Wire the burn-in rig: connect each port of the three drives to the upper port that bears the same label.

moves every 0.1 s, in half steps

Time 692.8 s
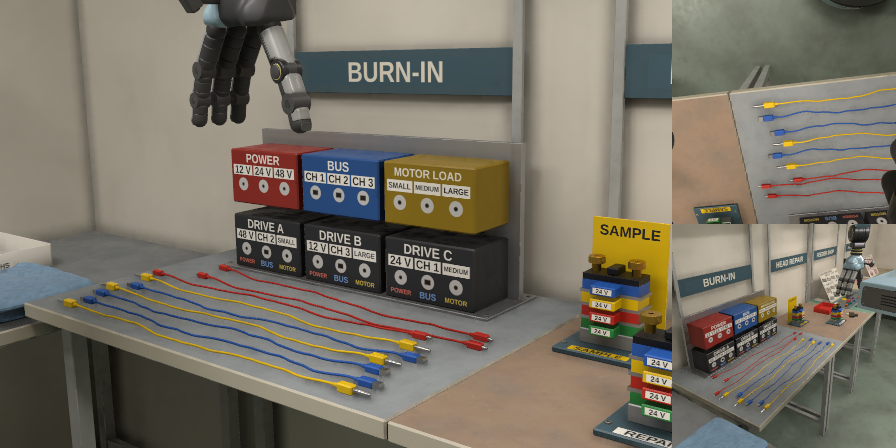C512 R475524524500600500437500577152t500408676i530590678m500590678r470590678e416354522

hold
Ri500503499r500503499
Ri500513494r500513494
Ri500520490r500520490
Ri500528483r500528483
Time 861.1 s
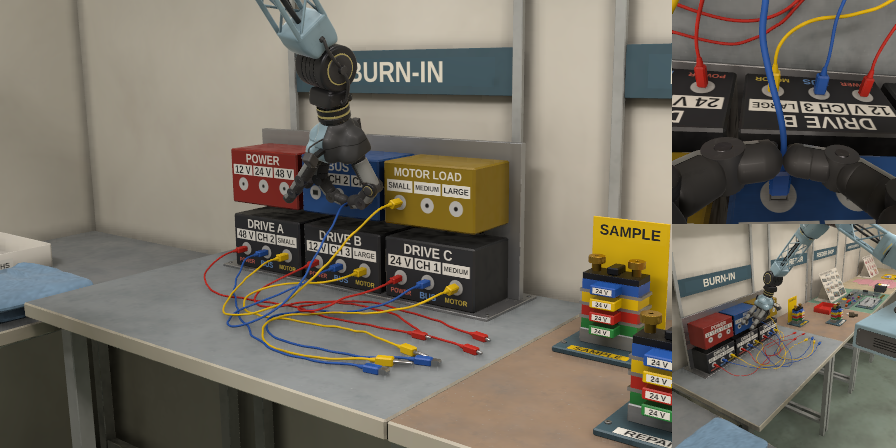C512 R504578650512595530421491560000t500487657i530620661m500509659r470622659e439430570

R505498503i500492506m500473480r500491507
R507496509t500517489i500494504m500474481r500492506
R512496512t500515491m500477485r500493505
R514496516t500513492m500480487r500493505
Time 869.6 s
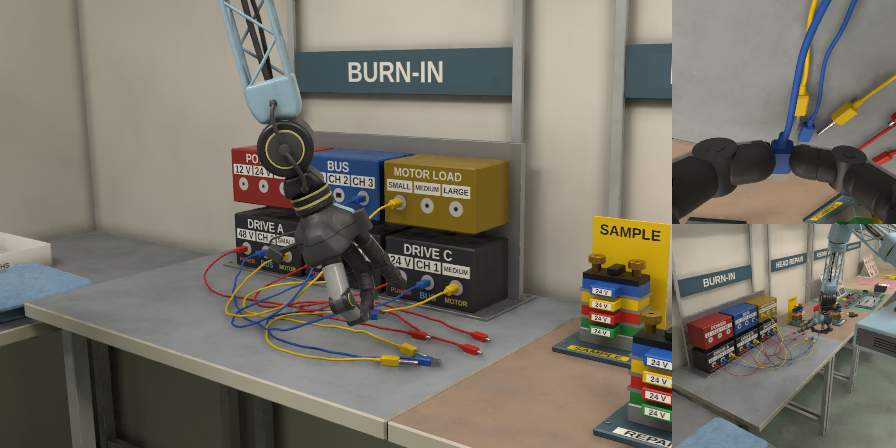C512 R509599557539592502525488596008t500482657i530624658m500514659r470605672e444426551

R484414573498476500500
R481422583498472500500
R480428588498472500500
R480434590498470500500
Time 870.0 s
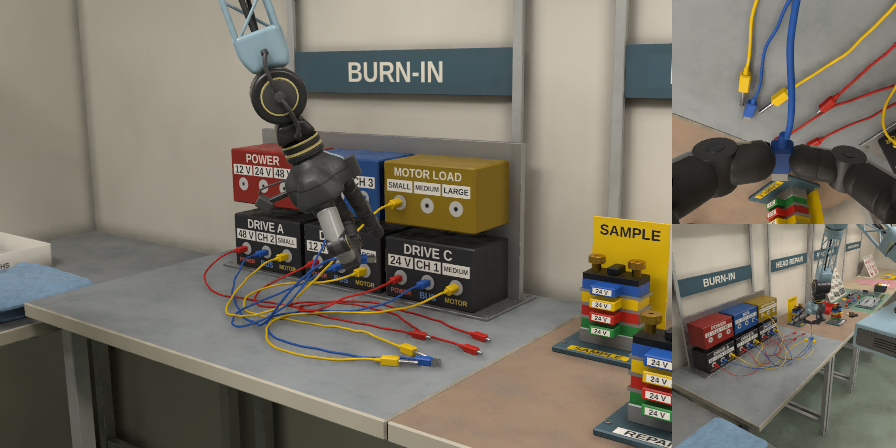C512 R505583574539592508506489599008t500482657i530624658m500514659r470605672e434412557

R479438594498468502500
R479444598498466500500
R480452600498466500500
R476464604498466500500
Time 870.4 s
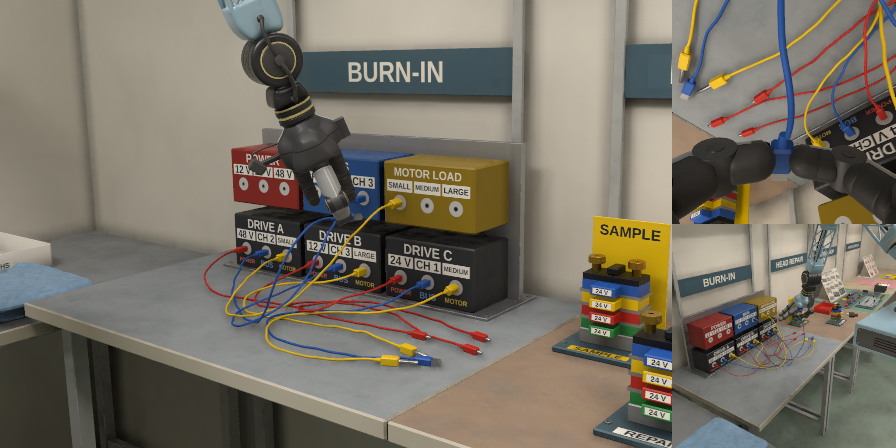C512 R501571594536592515483491598008t500482657i530624658m500514659r470605672e426404562

R477470608498464500500
R477480608498464500500
R477486610500462500500
R475494610500462498500
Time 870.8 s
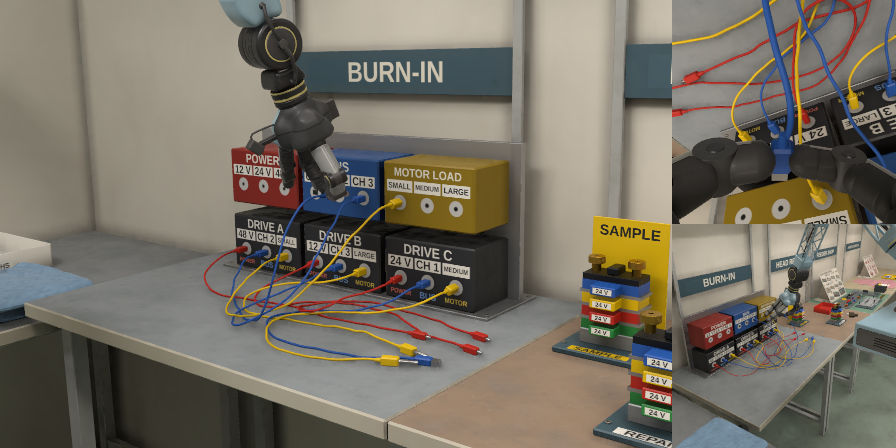C512 R496566616531593522458492590008t500482657i530624658m500514659r470605672e423404567

R477498610500462498500e498518531
R475502610498464498500e500524532
R477502612500464498500e508528527
R478508604500464498500
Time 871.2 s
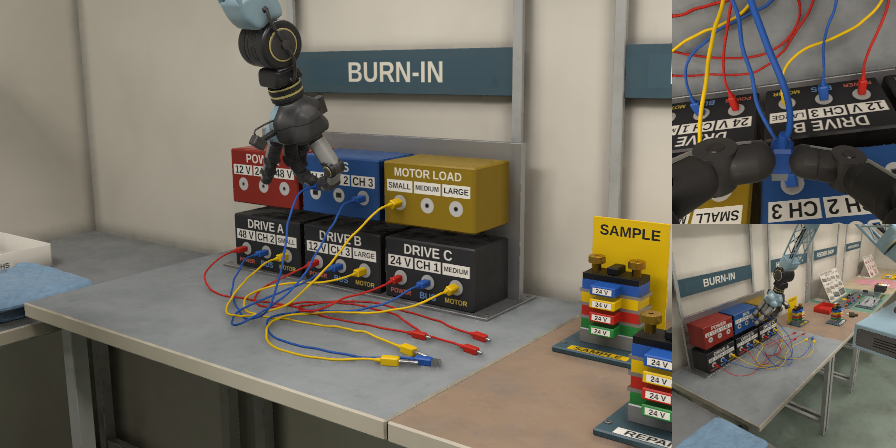C512 R491566637526593527438494578008t500482657i530624658m500514659r470605672e423408573

R483514593500468500500
R492530572500478500500
R505542552500488500500
R512542531
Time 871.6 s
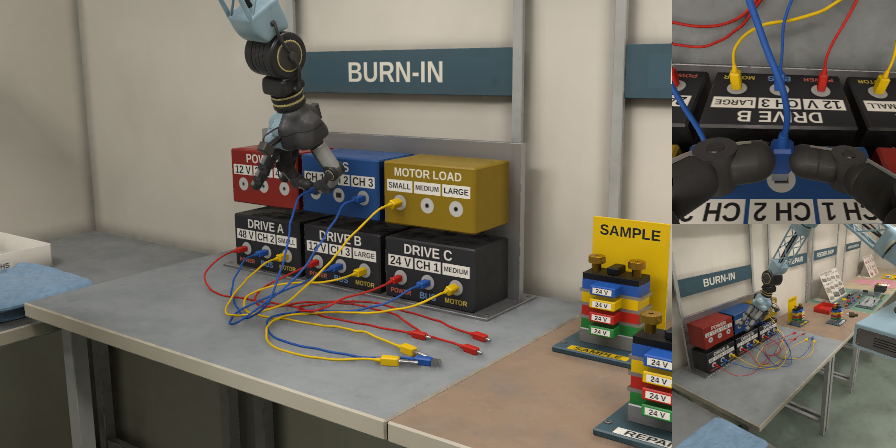C512 R489572655520593531423495564008t500482657i530624658m500514659r470605672e426417579

R513530520
R509516509
hold
hold
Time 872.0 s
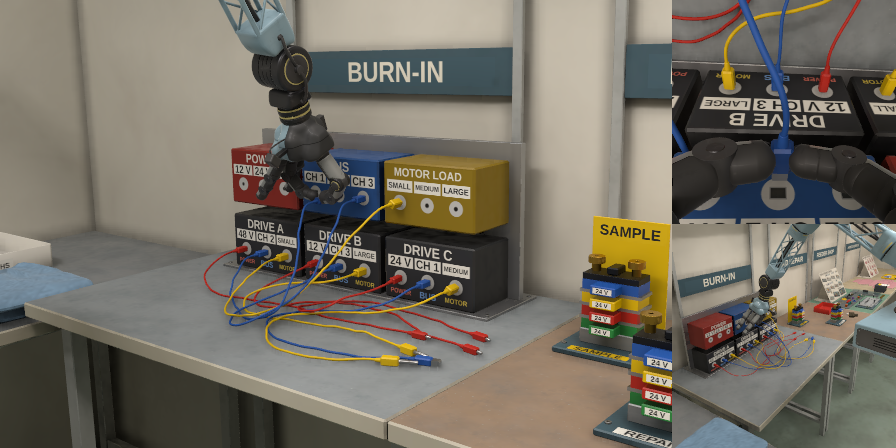C512 R490577658520593532423495564008t500482657i530624658m500514659r470605672e428422581

R500498500
hold
hold
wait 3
R505498505
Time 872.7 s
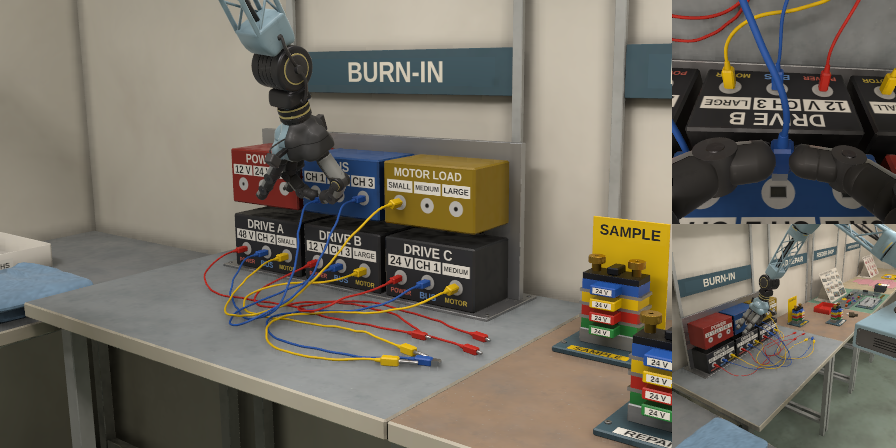C512 R491576658520593532423495564008t500482657i530624658m500514659r470605672e428422581

R510498511498498500500
R512498514
R512500514
R514500514
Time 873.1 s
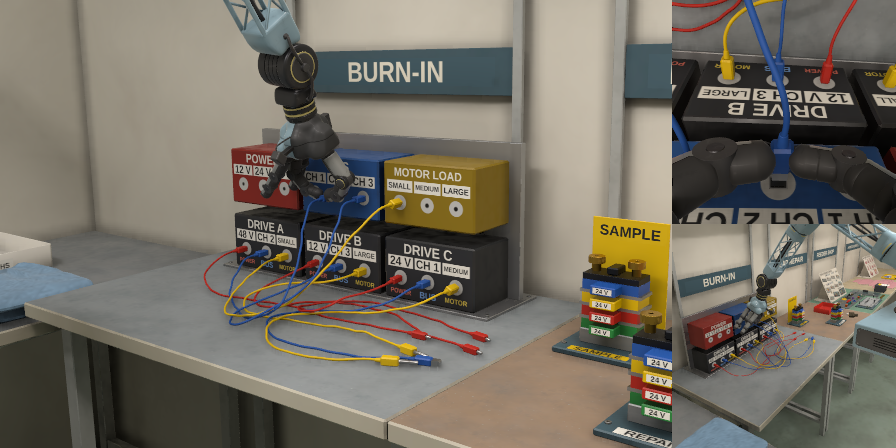C512 R493576661520593531423495563008t500482657i530624658m500514659r470605672e429424582

R514500514
R512500512500498500500
R512498511500496500500r500507495
R512498512500496500500
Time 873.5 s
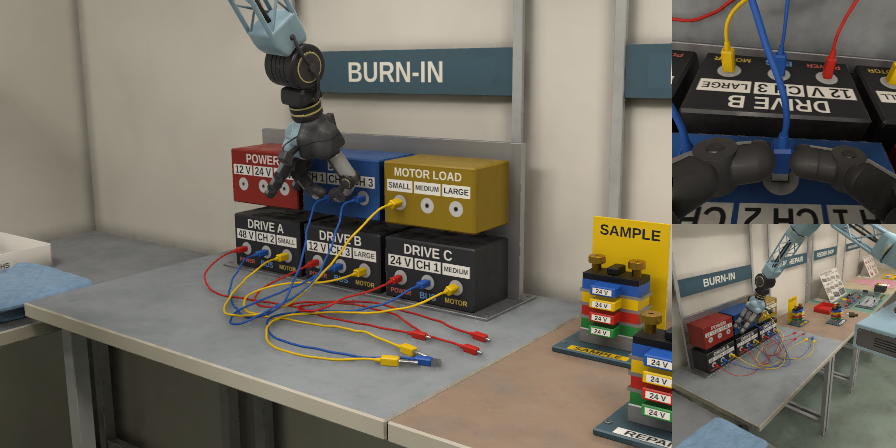C512 R495576663519593531421495561008t500482657i530624658m500514659r470606672e430426582

R512498512500498500500
hold
R507500509502504500500
hold
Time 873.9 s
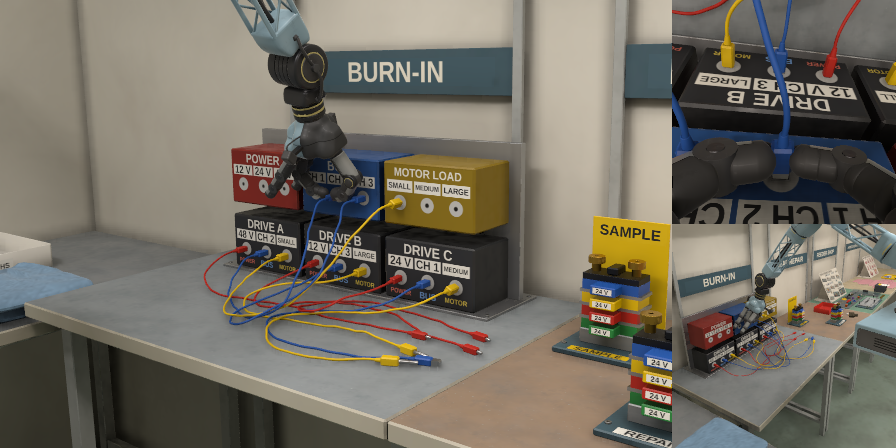C512 R496576663518593532419495558008t500482657i530624658m500514659r470606672e432427581

R505498507
Rt500513493m500479488r500502499
R503500504t500504498m500492497
R498500500t500499500m500499500r500501500
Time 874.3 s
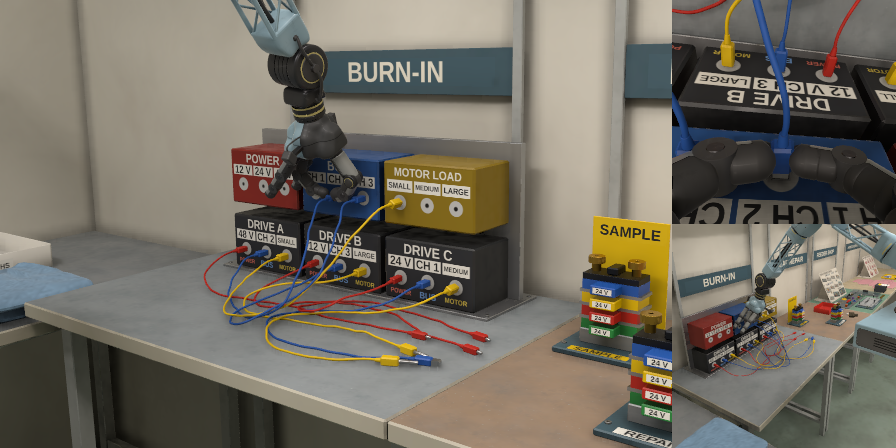C512 R496576663518593533419495558009t500482657i530624658m500514659r470606672e432427581

R493500493499506504500m500501500r500499500
R486500488497504508500t500499499
R486506484495502511500t500499499m500501499r500501499
R486510484497502508500t500497500m500504500r500506497
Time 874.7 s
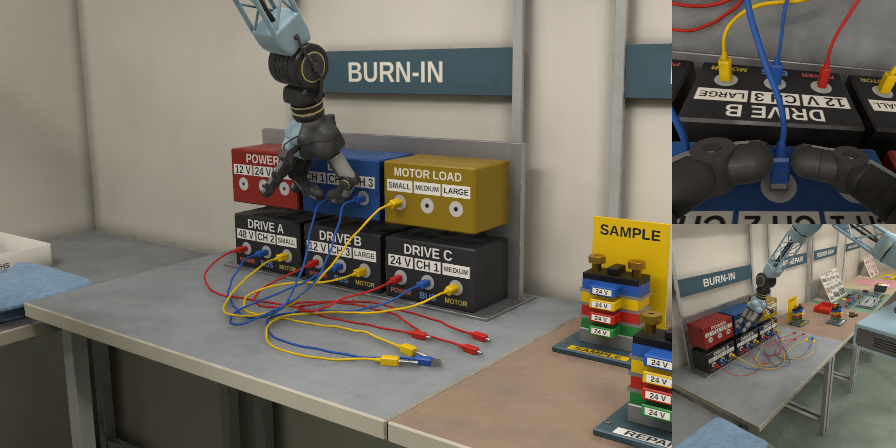C512 R493577661514594530420492559011t500480657i530624658m500515659r470600675e432426579

R491508493499502506500t500496500
Rt500498501r500509494
Rr500512492
Rm500501500r500512491
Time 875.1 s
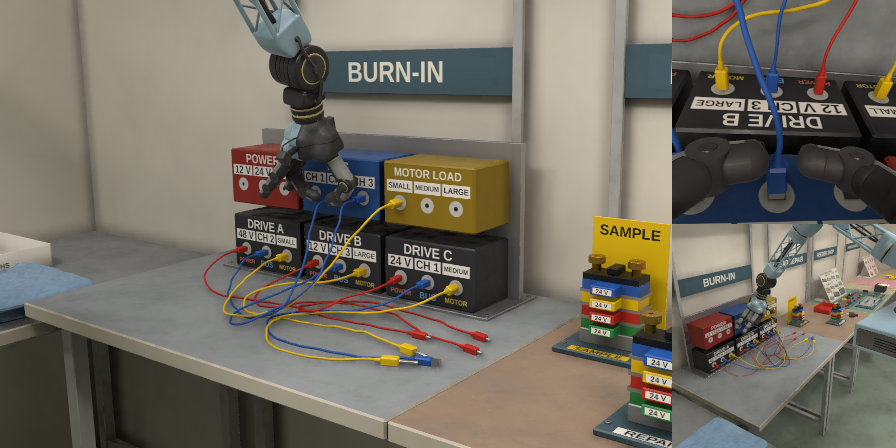C512 R492578660512595530421491560017t500478657i530624658m500519660r470612667e433427579

Rr500511491
Rr500510492
Rt500504500m500497500r500508493
Rt500505500m500496500
